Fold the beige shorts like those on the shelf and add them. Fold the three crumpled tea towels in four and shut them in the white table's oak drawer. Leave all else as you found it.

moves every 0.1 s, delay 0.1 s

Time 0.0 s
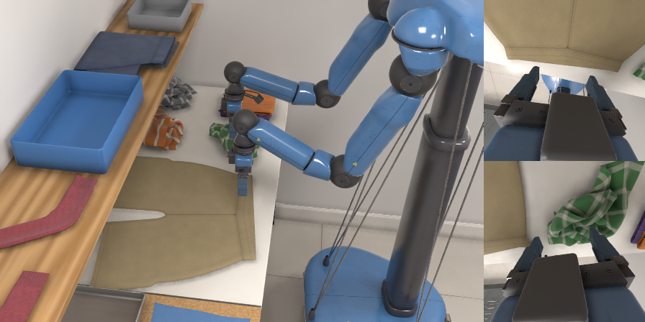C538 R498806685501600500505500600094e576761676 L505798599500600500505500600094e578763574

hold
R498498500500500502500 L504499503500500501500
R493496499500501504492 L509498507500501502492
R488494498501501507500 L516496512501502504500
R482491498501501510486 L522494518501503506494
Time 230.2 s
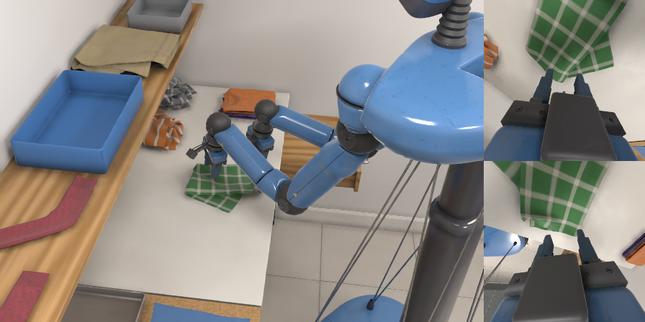C538 R517810647490598520444478580049e599768615 L480806625488596525541528413044e541776558

R500502490496486497500 L507500479498491499500
R500502490497486498500 L507500480498491499500
R500503491498486498500 L507501481498490499500
R500504490498485498500 L508501482499489499500
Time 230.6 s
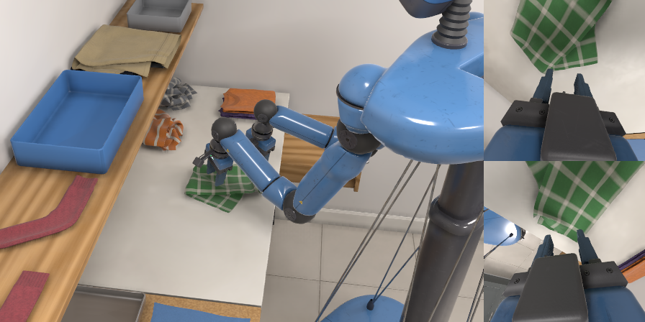C538 R517811642491599512427485567049e598768615 L483806615486597521553525419044e546779553

R500504490499485498500 L508502482499489499500
R500504490499486497500 L509502482499489500500
R500504489499486497500 L509503482500489500500
R500503489499485498500 L509503483500489499500
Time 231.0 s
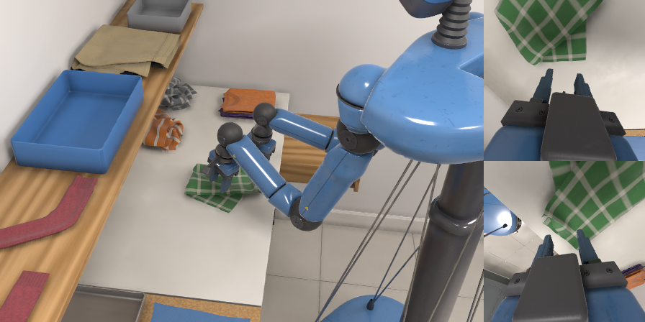C538 R516813638493599508412490547049e598767614 L487807606484597517567523430044e552782546

R501504490499485498500 L509503484499489499500
R500505491499485498500 L509504484499489500500
R500505491499486498500 L509504485500488500500
R500505491499486498500 L508504486500488499500
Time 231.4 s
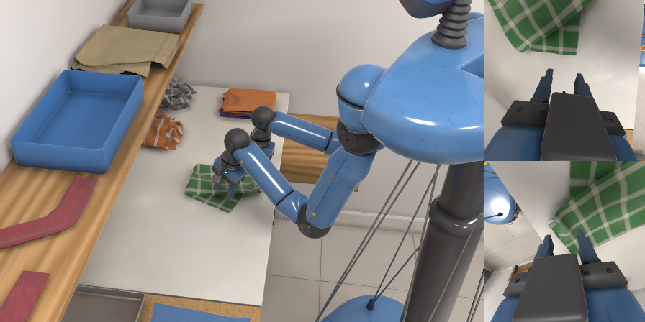C538 R516816633494600504404494526049e597767613 L491809599482597513579523443044e557784542

R500506492498485497500 L507504488499489499500
R500507494498485497500 L506503490499489499500
R501507496499486498500 L506503492499489499500
R501507496499486498500 L506503493500489500500
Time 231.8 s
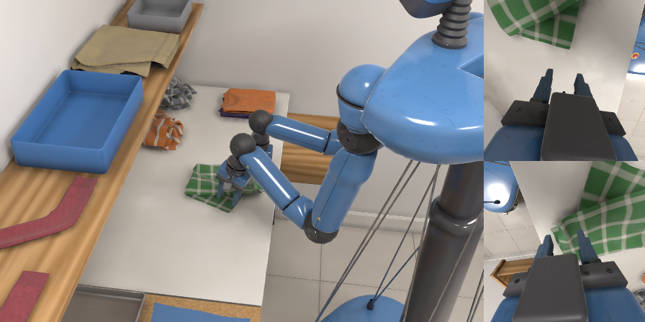C538 R516818630498600501400498506049e596766613 L493810594481598510587521455044e559785540

R501508497499489498500 L505502495500491500500
R500509499500492499500 L504501497500493500500
R500512500500496500500 L503501498500496500500
R500514500 L502501499500498500500
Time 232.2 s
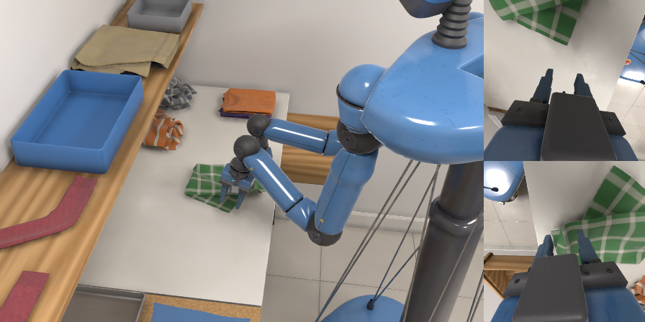C538 R517822629500600500401500489049e595765613 L495811592480598507592521468044e561785538

R500516500 L501501499
R500515500 L501501499500499500500
R500511500
R500508500 L501500500500499500500
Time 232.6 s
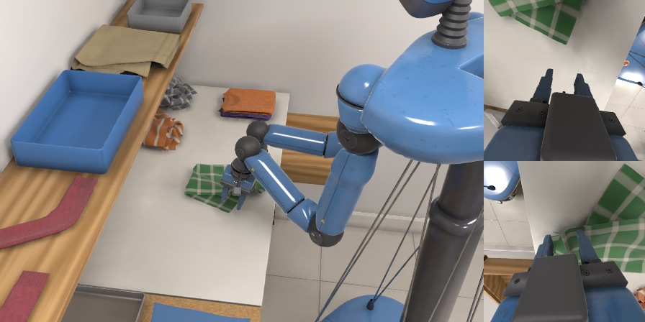C538 R517829629500600500401500488049e595765613 L496812592480598506593521470044e562785538

hold
R501501500
hold
hold
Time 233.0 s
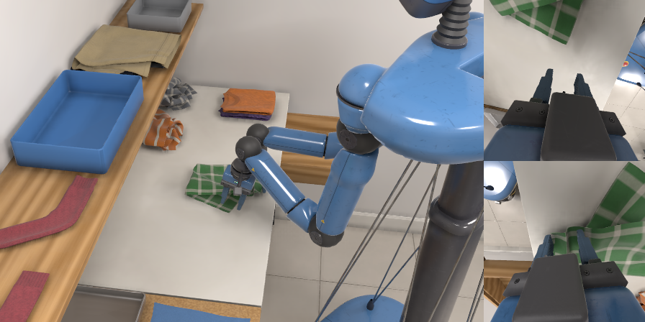C538 R517831629500600500401500489049e595765613 L496812592480598506593521471044e562785538

R500500500
R500500500500500500460
R500500500500500500460
R500500500500500500460
hold
R500500500500500500460
R500499500500500500490
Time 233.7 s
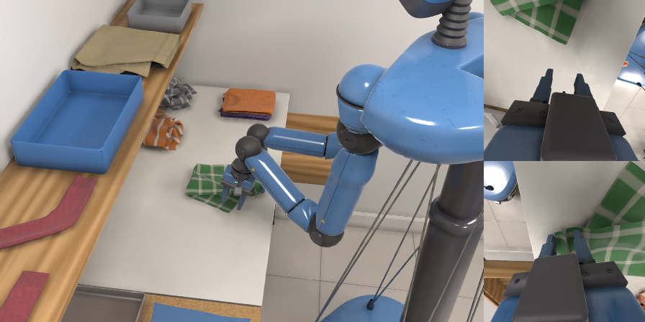C538 R517831629500600500401500489030e595765613 L496812592480598506593521471044e562785538

R500499500500500500492
R500500500500500500495
hold
hold
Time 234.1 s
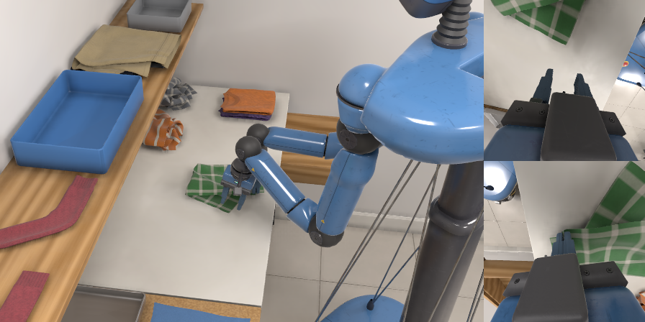C538 R517831629500600500401500489003e595765613 L496812592480598506593521471044e562785538

hold
hold
R500494501500503500500
R500488503500506501500
R500482505500510502500 L501500500500499499500
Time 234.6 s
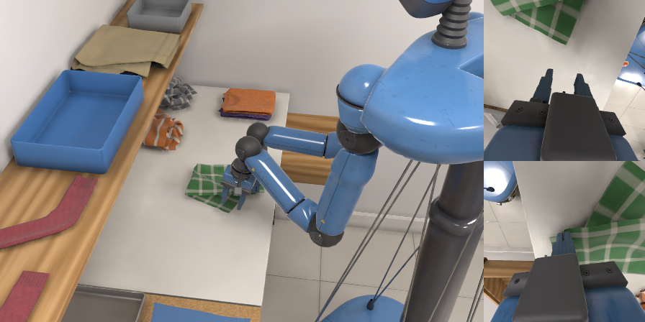C538 R516829630499600500400499492003e595765613 L496812592480598506593521471044e562785538

R501477507500514503500 L501500501
R500474509500516504500 L501499502
R500474510500518504500 L501499502499500500500
R500475510500518503500 L502500502499499499500
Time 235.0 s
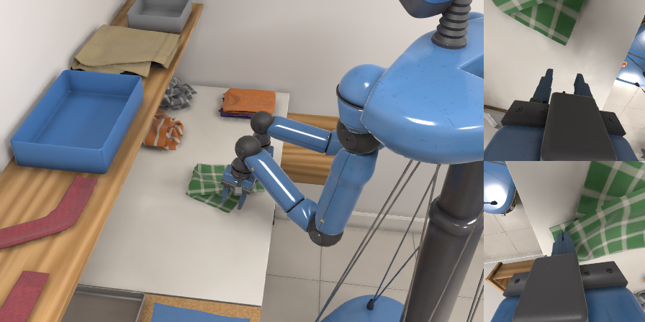C538 R517819633494600501401494513003e597767614 L497812592481598506594520472044e562785538

R500478510500518503500 L502500503
R500482511500518503500 L502500503
R500485511499518504500 L502500503500499499500
R500486511498517504500 L502500504
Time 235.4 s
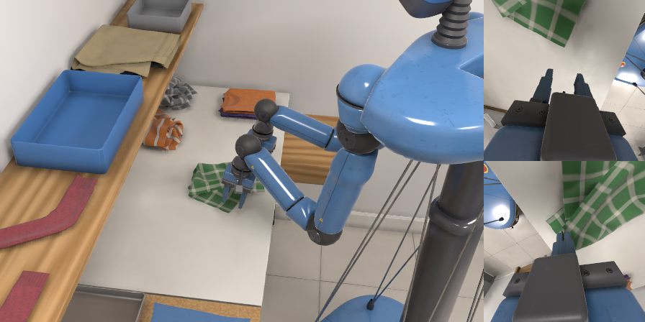C538 R517809638489599503410489543003e599768615 L498812593482598505594519473044e561785539

R500487512498517504500 L502499505500499499500
R500487513498518504500 L503500505500498499500
R500488513498518504500 L503500505
R500489513499517504500 L503500506500499499500
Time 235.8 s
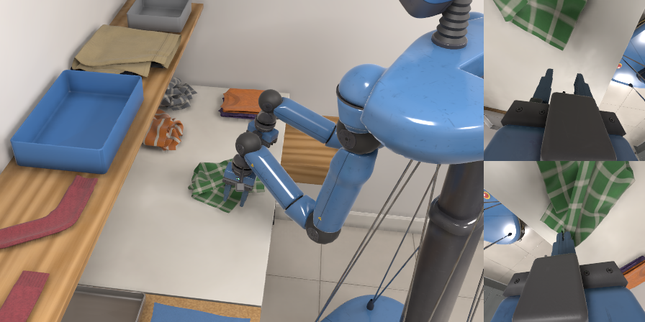C538 R517804643484599503424486563003e599768617 L498812595483598504595517475044e560785540

R500489513499517504500 L503500507500499499500
R500490514498518504500 L503499508499499499500
R500490514498518504500 L503499508499498499500
R500491514498518504500 L504500508500498499500
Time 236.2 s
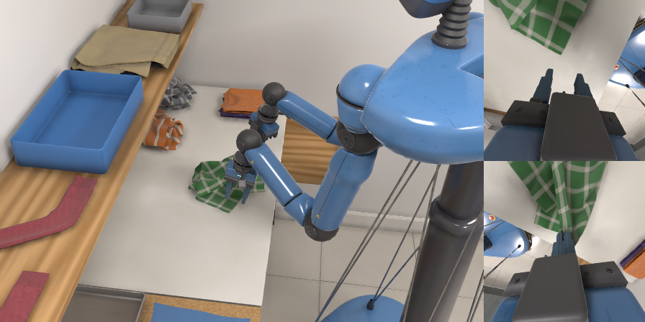C538 R517800649479598506444483581003e600768619 L500812599484599503596516476044e559785542

R501492515498518504500 L504501508500499499500
R501493515498517504500 L504500508500499499500
R501494514498517504500 L504500508500499499500
R500495515499518504500 L504500509500498498500
